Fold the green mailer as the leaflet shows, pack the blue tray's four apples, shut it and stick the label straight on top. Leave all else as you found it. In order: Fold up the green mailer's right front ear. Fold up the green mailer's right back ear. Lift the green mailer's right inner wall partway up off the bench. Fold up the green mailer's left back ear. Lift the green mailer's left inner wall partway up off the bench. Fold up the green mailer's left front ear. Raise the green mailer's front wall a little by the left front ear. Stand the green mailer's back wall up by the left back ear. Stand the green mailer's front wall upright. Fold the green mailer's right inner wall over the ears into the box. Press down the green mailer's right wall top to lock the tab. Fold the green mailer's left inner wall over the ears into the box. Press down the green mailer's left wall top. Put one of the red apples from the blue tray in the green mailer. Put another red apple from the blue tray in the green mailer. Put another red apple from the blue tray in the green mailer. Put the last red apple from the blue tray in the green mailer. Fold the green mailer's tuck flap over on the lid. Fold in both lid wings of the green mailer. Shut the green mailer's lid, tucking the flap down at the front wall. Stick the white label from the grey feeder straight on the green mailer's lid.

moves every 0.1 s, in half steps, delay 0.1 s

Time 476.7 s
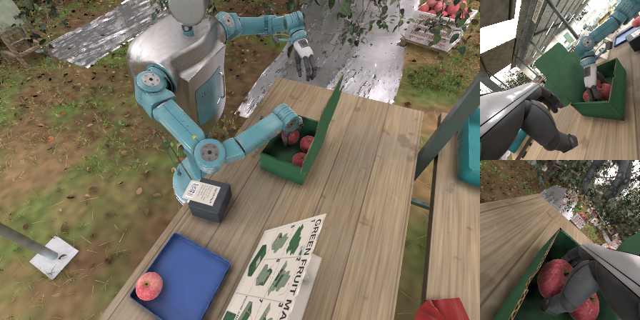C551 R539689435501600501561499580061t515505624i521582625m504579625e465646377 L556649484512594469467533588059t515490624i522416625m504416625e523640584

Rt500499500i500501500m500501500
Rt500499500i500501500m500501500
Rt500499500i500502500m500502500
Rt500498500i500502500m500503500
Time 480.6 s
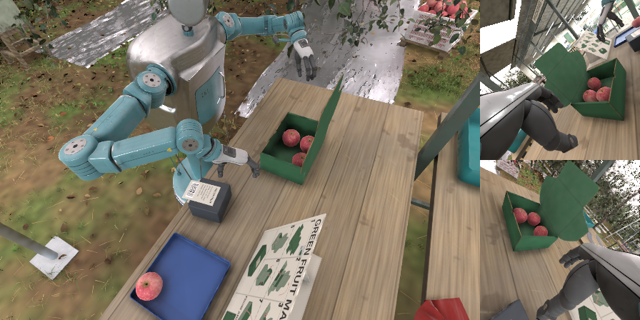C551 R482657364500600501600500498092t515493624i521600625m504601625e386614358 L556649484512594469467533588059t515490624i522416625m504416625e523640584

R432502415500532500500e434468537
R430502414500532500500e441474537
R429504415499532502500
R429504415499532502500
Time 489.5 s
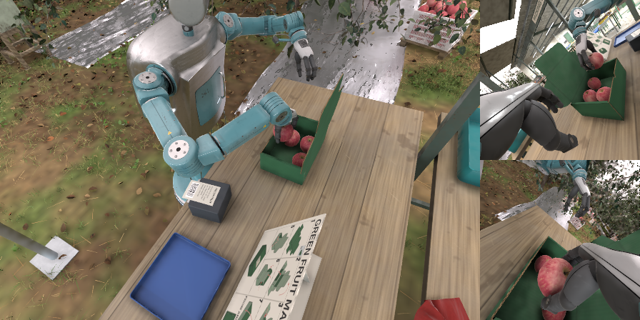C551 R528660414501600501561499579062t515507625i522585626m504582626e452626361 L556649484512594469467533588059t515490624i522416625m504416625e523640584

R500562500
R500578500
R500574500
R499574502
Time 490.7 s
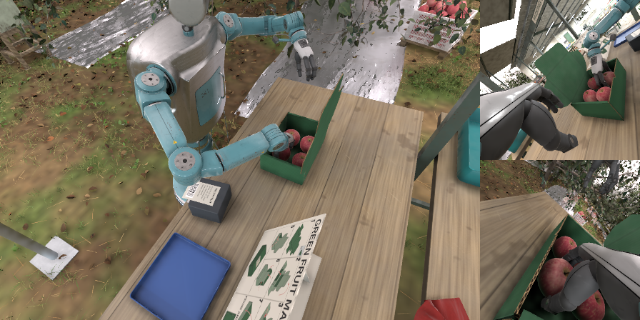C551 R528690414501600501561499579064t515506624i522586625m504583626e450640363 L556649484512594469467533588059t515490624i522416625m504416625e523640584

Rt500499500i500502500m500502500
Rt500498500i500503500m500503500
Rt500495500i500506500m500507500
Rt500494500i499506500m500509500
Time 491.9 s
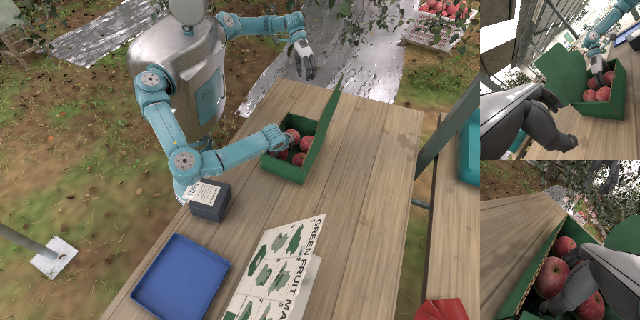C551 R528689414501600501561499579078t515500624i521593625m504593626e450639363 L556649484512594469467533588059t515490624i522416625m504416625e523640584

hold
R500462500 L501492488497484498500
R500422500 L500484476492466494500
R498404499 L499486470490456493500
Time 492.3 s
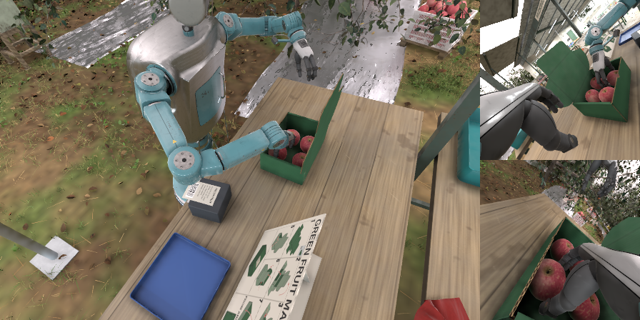C551 R528684414501600501561499579078t515500624i521593625m504593626e450638363 L556648482515594469461535585059t515490624i522416625m504416625e523640583

R498406499 L499494470490458493500
R501406498500502500500e509452494 L499498480492472494500
R502404501500506500500t500503500i500497500m500498500 L501498491
R501406503504520498500t500505500i500495500m500496500 L500500500500498500500
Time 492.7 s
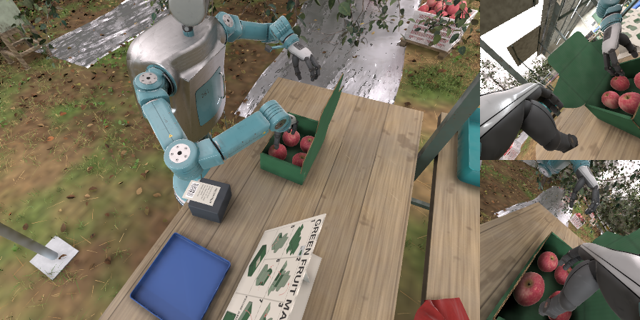C551 R528662414501600501562499578078t515500624i521592625m504593626e452627361 L556646477527591468443542571059t515490624i522416625m504416625e527646575

R503412507506534495500t500505500i500495500m500496499
R504424508507542490500t500505500i500495500m500495500 L500500500
R503434509507544490500t500507500i500495500m500493500
R503442509507546490500t500505500i500495500m500495500
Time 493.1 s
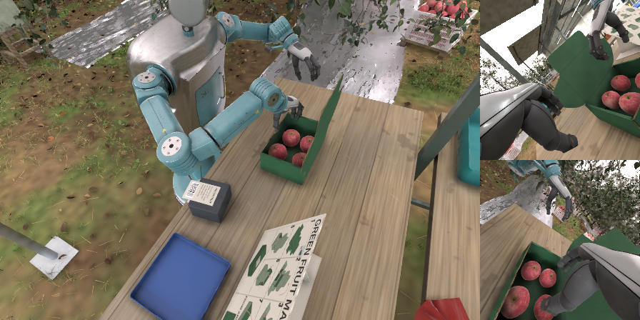C551 R528647415506600504579493561067t515506624i521587625m504588625e450621359 L556646477526591468443541571059t515490624i522416625m504416625e527646575

R503444509507546490500t500506500i500493500m500493500
R505444511507546490500t500510500m500494500e500466500
R503446509507544490500i500495500e505466503
R503466507506528495500t500504500i500495500m500495500e505478503
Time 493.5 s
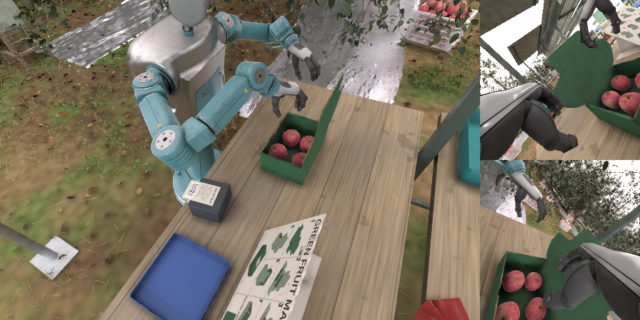C551 R530635417515599505593484532050t515515624i521580625m504580625e449615359 L556646477526591468443541571059t515490624i522416625m504416625e527646575

Rt500503500i500495500m500495500e500492500
Ri500498500m500498500
R500500500500500500500t500501500i500498500m500498500
R500500500t500502500i500498500m500498500
Rt500501500i500499500m500499500 B497499495
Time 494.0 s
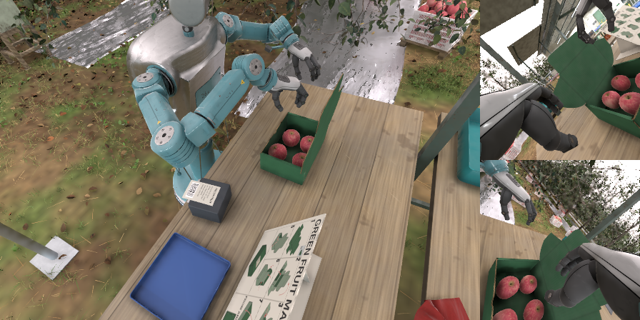C551 R530632418517598505596482523042t515519624i521575625m504575625e450612359 L556646477526591468443541571059t515490624i522416625m504416625e527646575

B489495485
B482493476
B483493478
hold
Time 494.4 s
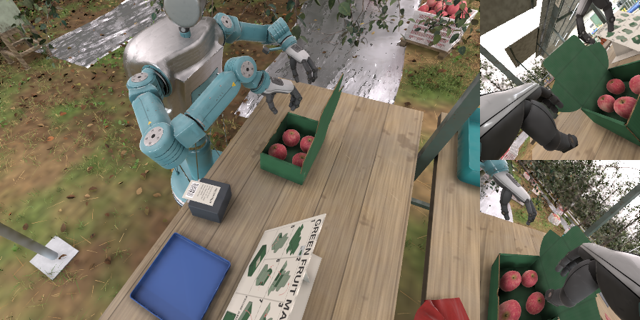C551 R520632412517598505597482519040t515520624i521574625m504574625e436612358 L549646471525591467447541574059t515490624i522416625m504416625e525646570

hold
hold
hold
hold
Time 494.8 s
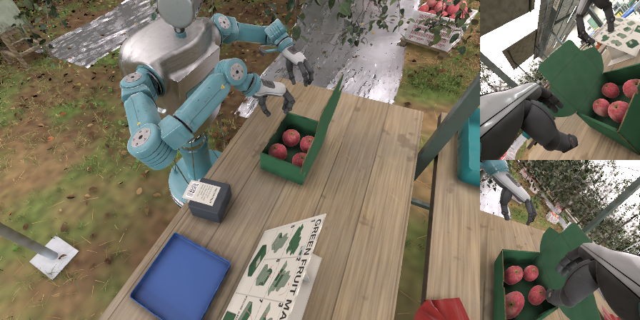C551 R519632412517598504597482518040t515520624i521574625m504574625e436612358 L549647470524591467447541574059t515490624i522416625m504416625e525646569

hold
R523470501500514500500 L503498502
R542436502500530500500 L504494505497500501500
R552420506497536501500 L504494505
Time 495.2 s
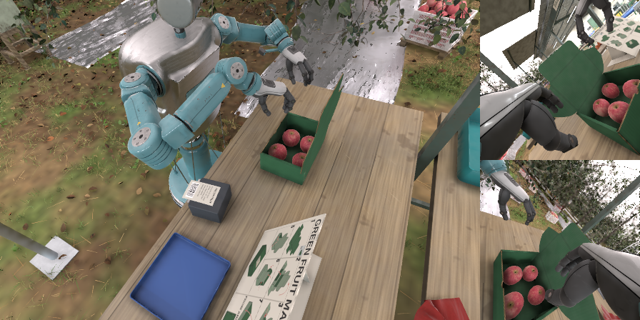C551 R520630412518598504597482514040t515520624i521574625m504574625e437610359 L548646470524591467447541574059t515490624i522416625m504416625e525646570

R551422503497536501500 L502498504
R553426500500536500500t500504500i500497500m500498500
R557432498500536500500t500501500i500498500
R569446491497536501500t500505499i500497499e550450561
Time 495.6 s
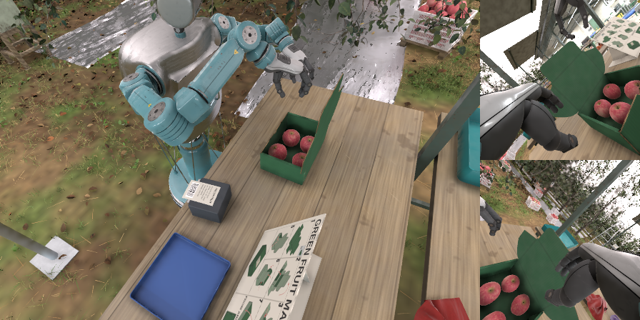C551 R533612412517599499597483485037t515521624i521573625m504574625e452596372 L549645471524591465447542574059t515490624i522416625m504416625e525646571

R580462482498534499500t500499500i501500500e551462567
R588484470498534499500t500499500e547476566
R587502465498530499500
R557506476498518499500i500501500
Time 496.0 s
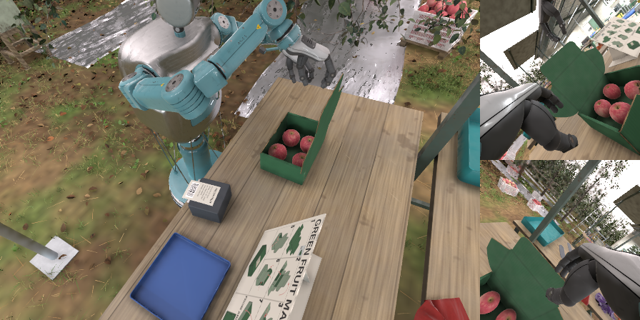C551 R547605409515599494592484465035t515522624i521572625m504572625e460590383 L549646471524591466447542574059t515490624i522416625m504416625e525646571

R523502491
hold
hold
hold
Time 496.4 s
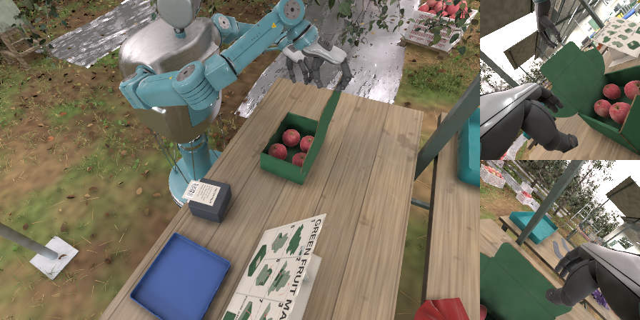C551 R554606405515599492589483457037t515521624i521573625m504572625e465590389 L549645471524591465447542574059t515490624i522416625m504416625e525646571

hold
hold
R501500503
hold
hold
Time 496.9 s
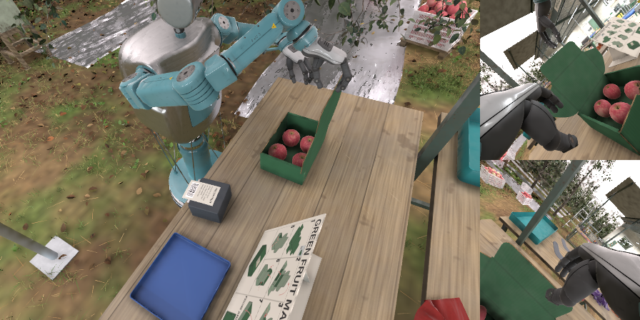C551 R555606406515599492589483457037t515521624i521573625m504572625e465590389 L549646471524591465447542574059t515490624i522416625m504416625e525646571

hold
R504522498
R509546497
R512560493
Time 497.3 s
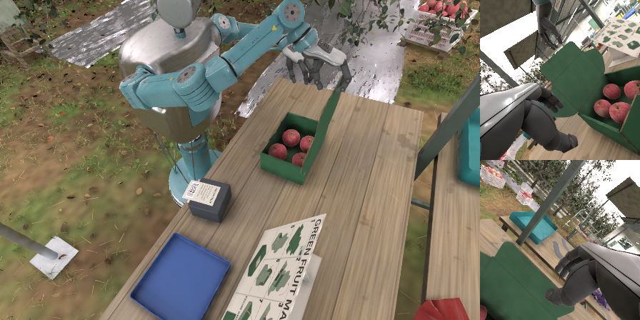C551 R555610406515599492589483458037t515521624i521573625m504572625e465592388 L549645471524591465447542574059t515490624i522416625m504416625e525646571

R509552494
R505532496
R503512499
hold
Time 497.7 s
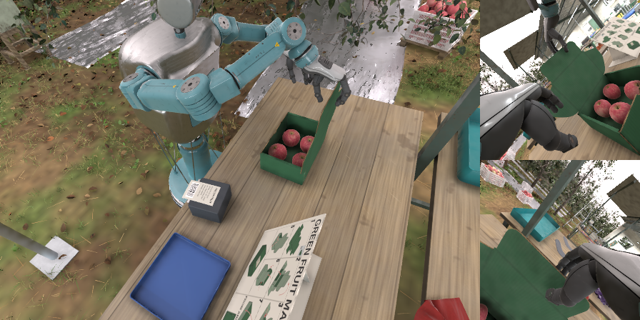C551 R557618405515599492589483457037t515521624i521573625m504572625e465597386 L549645471524591465447542574059t515490624i522416625m504416625e525646571

Rt500503500i500498500m500497500
Rt500505500i500496500m500495500
Ri500496500m500495500
Rt500504500i500496500m500495500
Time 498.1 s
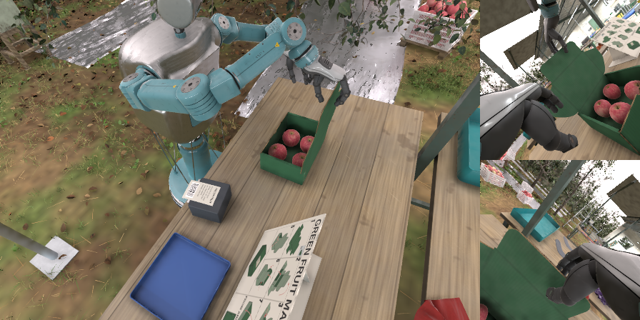C551 R557618405515599492589483457029t515525624i521570625m504568625e466597386 L549645471524591465447542574059t515490624i522416625m504416625e525646571

Rt500504500i500496500m500495500
Rt500504500i500496500m500495500
Rt500504500i500496500m500495500
Rt500504500i500496500m500495500
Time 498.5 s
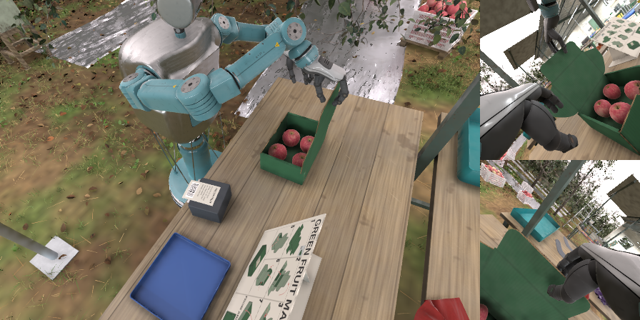C551 R557618405515599492589483458020t515529624i521565625m504563625e466596386 L549645471524591465447542574059t515490624i522416625m504416625e525646571

Rt500504500i500496500m500495500
Rt500504500i500496500m500495500
Rt500504500i500496500m500494500
Rt500504500i500495500m500494500
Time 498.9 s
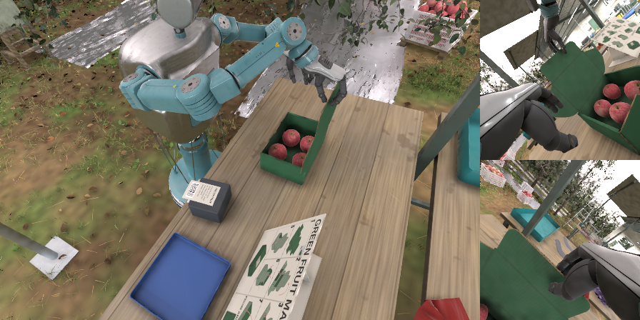C551 R557617405515599492589483458011t516533624i521561625m504557626e466596386 L549645471524591465447542574059t515490624i522416625m504416625e525646571

Rt500504500i500495500m500494500
Rt500504500i500495500
Rt499504500i500495500
Rt499500500i500495500m500499499
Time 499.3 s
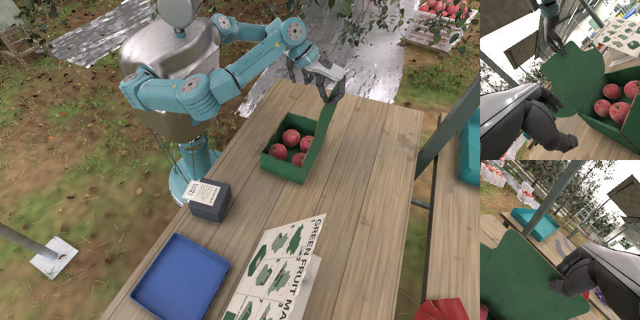C551 R557617405515599492589483458002t516537625i521555625m504552626e466596386 L549645471524591465447542574059t515490624i522416625m504416625e525646571

Rt500505498i499497499m500496498
Rt501515494i499492496m500493496
Rt503525489i499487493m501491495
Rt503525489i499486493m501490495
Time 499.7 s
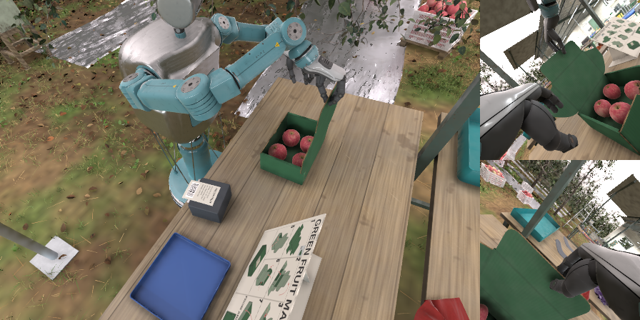C551 R557618405515599492589483458000t515539624i521552625m504551625e466597386 L549646471524591465447542574059t515490624i522416625m504416625e525646571

R498500499499500497500
R494500501493500485500
R489500505486502474500
R487502505484502467500e473506465
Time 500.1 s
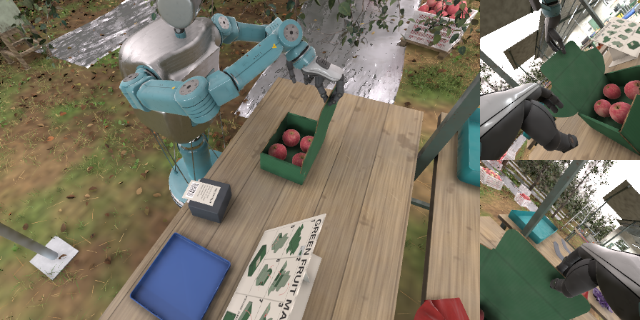C551 R557618405522597489587476458000t516539624i522552625m504551626e464597384 L549646471524591465447542574059t515490624i522416625m504416625e525646571

R487504505485500465500
R487506505485500465500
R488508507484500467500
R493512503484500467500
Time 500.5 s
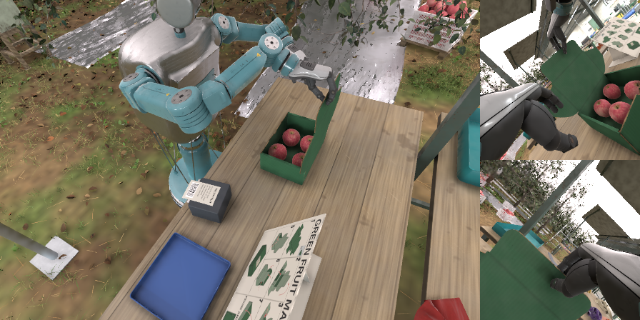C551 R555618406545587478578450462000t516540623i522553625m504551626e460599377 L549645471524591465447542574059t515490624i522416625m504416625e525646571

R497516501484500467500
R502522497484500467500
R505530496484500467500e500534493
R505538496482500466500i498483492m501488493
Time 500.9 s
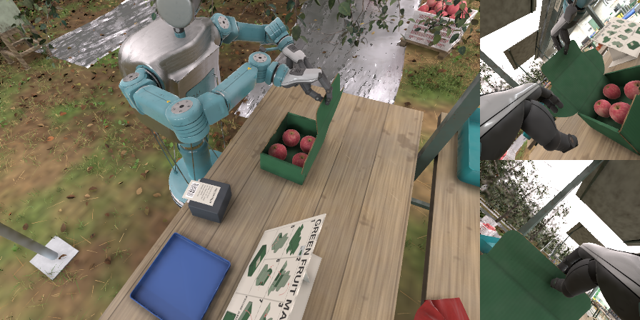C551 R554619406564570469563429469000t516541623i522554625m504552626e458605374 L549645471524591465447542574059t515490624i522416625m504416625e525646571

R505546496482500466500t502521491
R505554496484500467500
R505560496484500467500
R503564499483502469500e512558511
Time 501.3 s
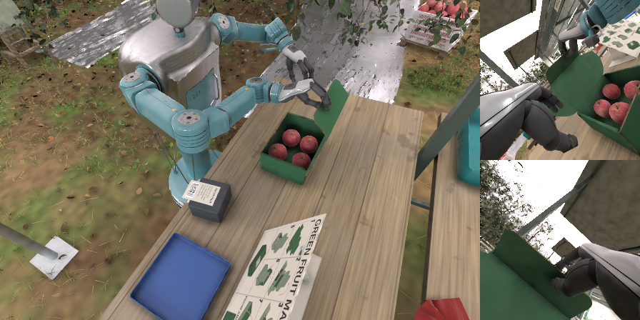C551 R555625405580547462543412479000t516541623i526553625m501552626e458614373 L549646471524591465447542574059t515490624i522416625m504416625e525646571

R502564501484502470500e513552516
R502544501491500482500m504487493
hold
R503510499t502525489
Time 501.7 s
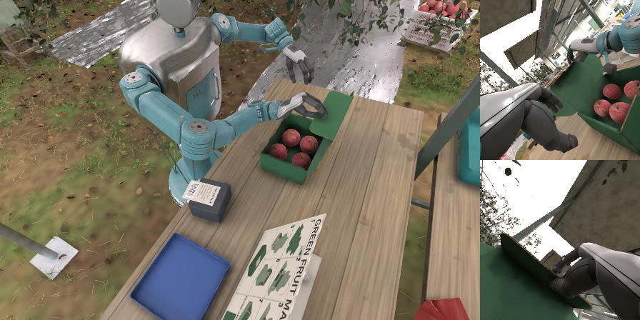C551 R555633405587529459526404487000t516539624i526551624m501551626e460624375 L549645471524591465447542574059t515490624i522416625m504416625e525646571

hold
hold
hold
R499498502503500509500t501513496i496493497m503493497
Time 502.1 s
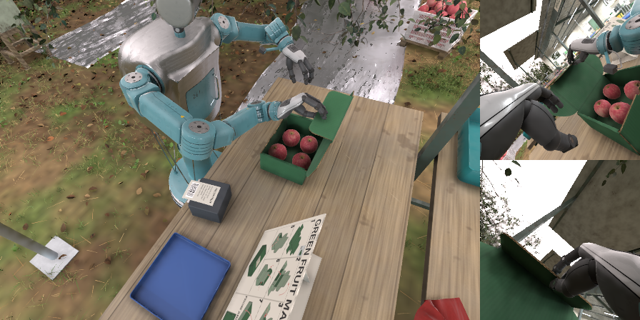C551 R555633405587528459526404487000t516539624i526551624m501551626e460624375 L549645471524591465447542574059t515490624i522416625m504416625e525646571

R491488506506500516500t500501500i500499500m500499500
R485480511510502521500t500499500i501501500m499501500
R482478512510502521500t500499500i501501500m499502500
R483482510507500515500t500499499i501502499m500502499
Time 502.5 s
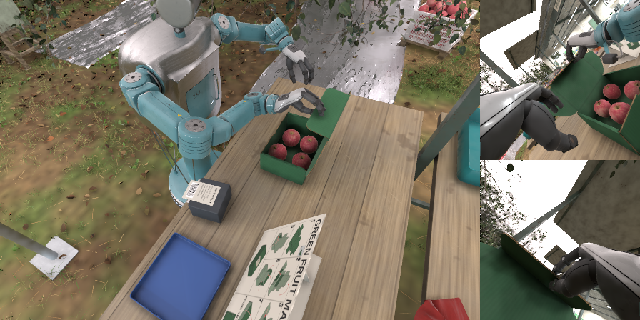C551 R551630408582541460537409482002t516536625i527553625m501553626e459620374 L549645471524591465447542574059t515490624i522416625m504416625e525646571

R483488508503500507500t500498500i500503500m500503500
R477484509t500492499i498510500m501512499e498484496
R472472512t500497500i497507501m501506500
R468468515t499493500i496509501m501508500
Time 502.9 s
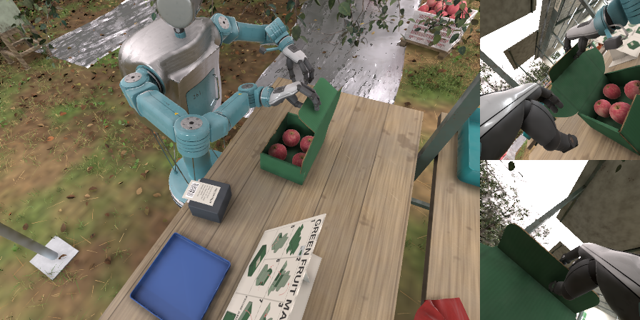C551 R547626410581544461540410481014t516532624i525560625m502561625e458617372 L549646471524591465447542574059t515490624i522416625m504416625e525646571

R471464514501500503500t499490500i498510501m502509500
R484458509508502517500t499485500i498514500m502514500
R499448502516504533500t500482500i498517500m502517500e498448503
R506446499521504541500i498513500m501514500e499440509
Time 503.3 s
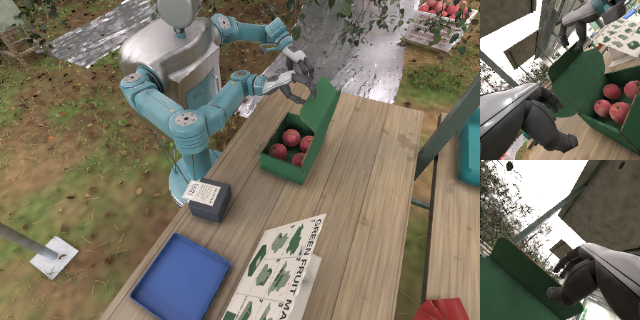C551 R543618412574555463550417475042t515518624i522575625m504575625e457610372 L549645471524591465447542574059t515490624i522416625m504416625e525646571

R508450498522504542500t500493500i499508500e501442513
R516460494524502543500
R528472490523502545500
R542486485522502542500
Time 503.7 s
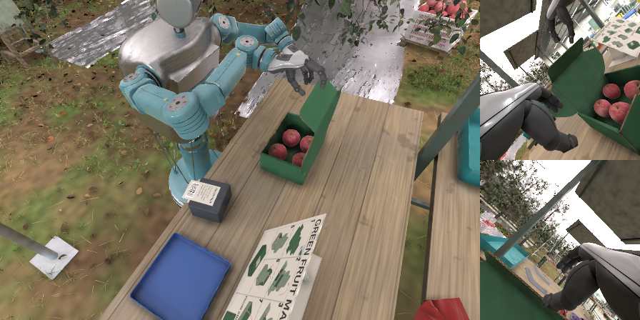C551 R546610411552581472571441462057t515511624i521583625m504583625e458600376 L549646471524591465447542574059t515490624i522416625m504416625e525646571

R551498482522504542500
R561506478522504542500
R562512480523502540500
R553522483523502537500
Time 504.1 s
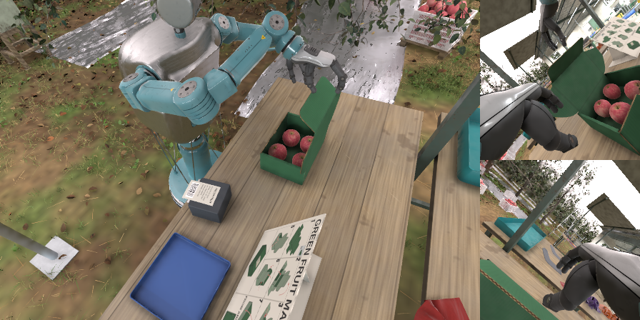C551 R555610408528595484583468454057t515511624i521583625m504583625e464597383 L549645471524591465447542574059t515490624i522416625m504416625e525646571

R538530487519502532500
R522522493509502518500
R507510497503502507500
hold
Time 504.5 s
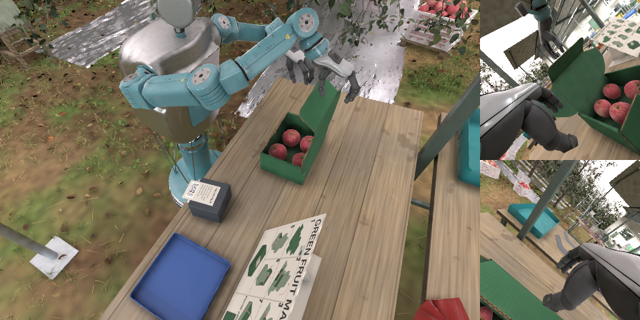C551 R561615406509600495586490451057t515511624i521583625m504583625e471596396 L549645471524591465447542574059t515490624i522416625m504416625e525646571

hold
hold
R492508504
R482516509
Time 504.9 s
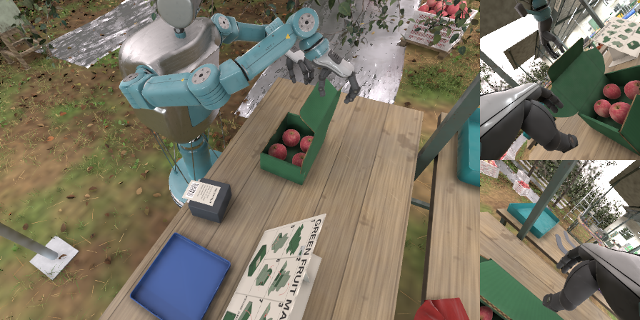C551 R560616407509599495586490451057t515511624i521583625m504583625e471597395 L549645471524591465447542574059t515490624i522416625m504416625e525646571

R476522510
R476522510498500499500e488510472
R471526514e484510470
R468528519499500497500
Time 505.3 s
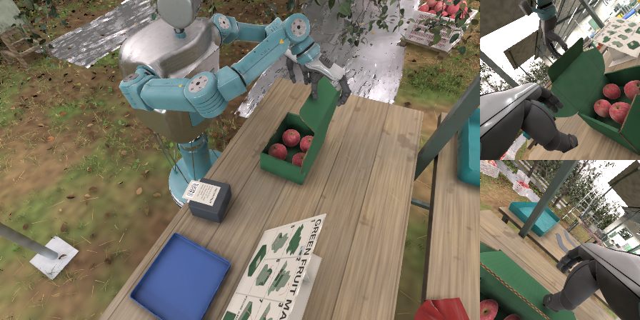C551 R556620409510599494586489451057t515511624i521583625m504583625e469599391 L549646471524591465447542574059t515490624i522416625m504416625e525646571

R468532519499500497500
R470538516499500497500
R480544511500500500500t501499500
R492550504501500506500t500503500i500497500m500497500
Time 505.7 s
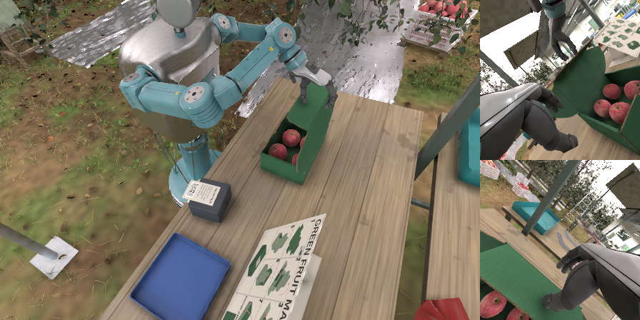C551 R549628413512599494586487451057t515511624i521583625m504583625e466604384 L549645471524591465447542574059t515490624i522416625m504416625e525646571

R500552500504500508500t500504500m500499500
R506550499504500508500t501513499i500493499m500496499
R508538496t502522497i499487499m500493499
R508526496501500503500t502523496i499486498m500492499
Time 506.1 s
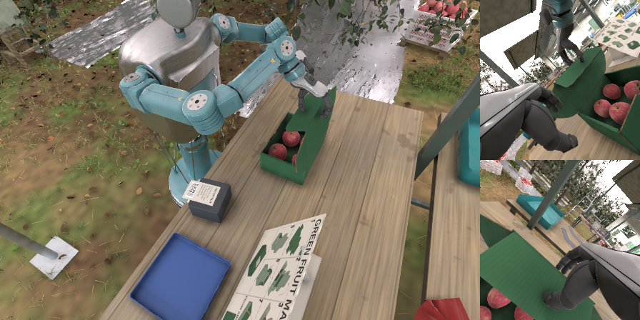C551 R549637413507600496586492450041t515521623i521575625m504579625e467608384 L549645471524591465447542574059t515490624i522416625m504416625e525646571

R509520494501500503500t502519496i500488498m500492499
R512518493t500493502i501502501m500500501
R512518493501500503500t499494502i500501501
R512518493503500502500t499497501i500499500m500501500
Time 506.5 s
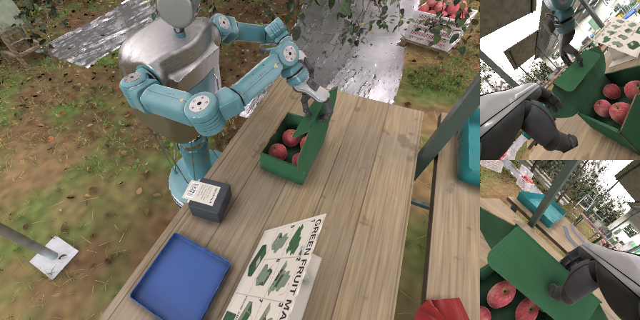C551 R551640411505600497587494450035t515524624i521574625m504575625e468610385 L549645471524591465447542574059t515490624i522416625m504416625e525646571

R512516493503500502500t500504499
R513514492t501504499
R515514493501500503500
R515516493e504498508
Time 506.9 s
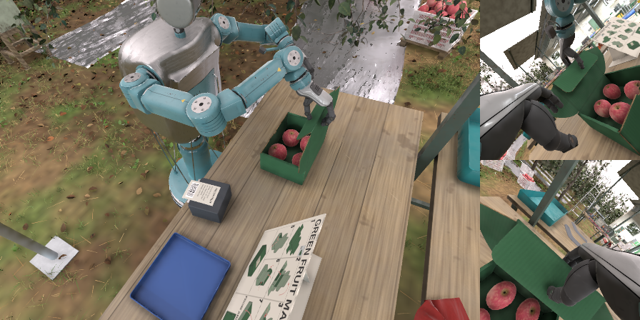C551 R553642410503600498587496450032t515526623i521572625m504574624e469611386 L549645471524591465447542574059t515490624i522416625m504416625e525646571

R513516492
R512514493t500502500i500498500
R508512496m500499500
Ri500498500
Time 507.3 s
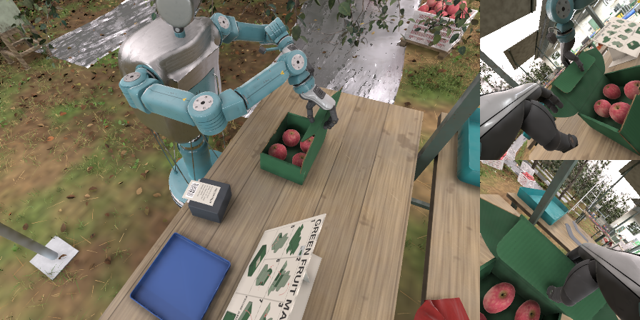C551 R555645409503600499587497450032t515526623i521571625m504574624e469611387 L549646471524591465447542574059t515490624i522416625m504416625e525646571

R498498499t500503500i500498500
R494492501
R493488503t500504500i500496500m500499501
R492486504t500504499i500496499m500499500
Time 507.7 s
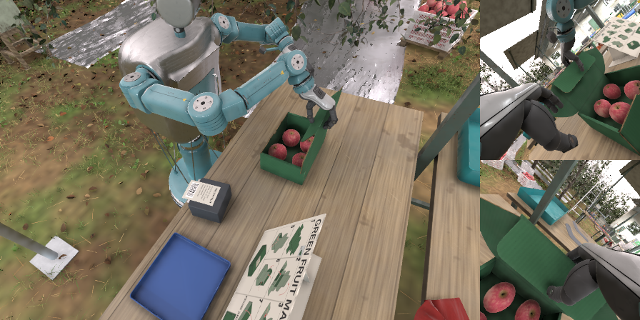C551 R554644409503600498587497450032t516526624i521572625m504573624e469611386 L549646471524591465447542574059t515490624i522416625m504416625e525646571

R494484505t500502500i500498500m500499500
R495484504t500501500i500499500
R495484504t500499500i500501500m500501500
R495484504t500502499i500499499m500500499
